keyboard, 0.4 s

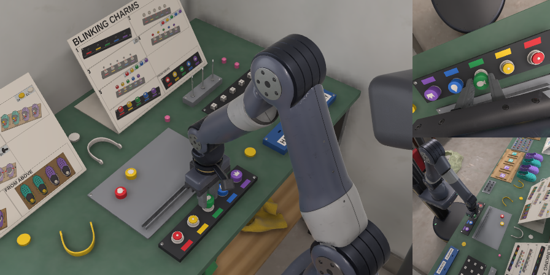R 5 1024 793, 1 100 -1, -67 0 -74, 29. Base. Camera 1874, 0 71 70, 100 0 0

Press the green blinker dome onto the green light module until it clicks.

> f4 x9
